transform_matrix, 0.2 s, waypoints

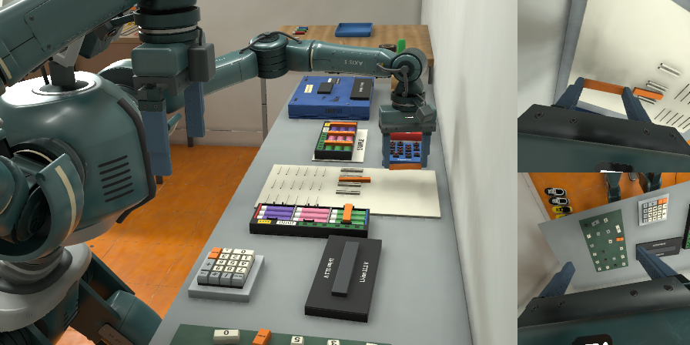R 319 -265 327, 0 0 -100, 0 100 0, 110. L 578 380 57, 1 0 -100, -98 -17 -1, 67. Base. Camera 564 -907 577, -21 89 -39, 98 22 -4
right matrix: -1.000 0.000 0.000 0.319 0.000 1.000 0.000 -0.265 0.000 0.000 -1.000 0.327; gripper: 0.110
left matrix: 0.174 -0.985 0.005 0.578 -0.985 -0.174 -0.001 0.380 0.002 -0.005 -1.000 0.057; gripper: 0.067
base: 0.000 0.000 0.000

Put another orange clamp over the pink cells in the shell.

right matrix: -1.000 0.000 0.000 0.319 0.000 1.000 0.000 -0.264 0.000 0.000 -1.000 0.327
left matrix: 0.423 -0.906 0.005 0.545 -0.906 -0.423 0.001 0.343 0.002 -0.005 -1.000 0.060; gripper: 0.058
